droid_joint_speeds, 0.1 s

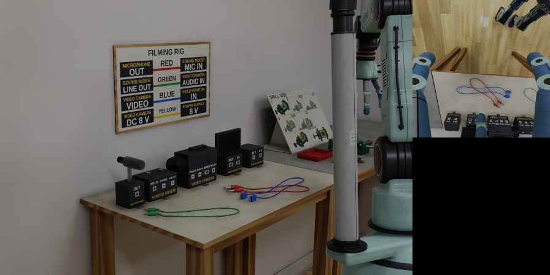R joints 29 2 97 3 75 -119, 365 -191 336, 0 0 -100, 0 100 0, 142, tips 0 -82 147, 71 41 147, -71 41 147. Torso joints 287. Base. Camera -989 941 603, 90 -39 -21, -39 -92 0

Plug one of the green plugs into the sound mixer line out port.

[0.00, -0.02, 0.01, 0.00, 0.00, 0.00, 0.00, 0.000, 0.000, 0.000, 0.000, 0.000, 0.000, 0.000, 0.000, 0.000, 0.000, 0.243, -0.149, 0.34]
